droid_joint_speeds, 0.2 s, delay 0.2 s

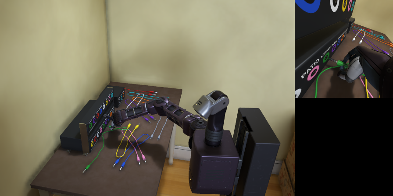R joints 86 63 -111 64 50 -61 133, 545 -566 31, 43 -8 -90, -19 -98 0, 3, tips 16 26 90, 16 47 91, 5 38 53, -9 36 47, -18 35 42. Torso joints 577. Base. Camera 280 886 1054, 3 -88 -48, -100 -4 1

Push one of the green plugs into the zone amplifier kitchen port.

[-0.04, -0.15, 0.03, -0.29, 0.15, 0.03, -0.17, 1.00, 0.000, 0.000, 0.000, 0.000, 0.000, 0.000, 0.000, 0.000, 0.000, 0.000, 0.000, 0.000, 0.000, 0.000, 0.000, 0.000, 0.000, 0.000, 0.00]
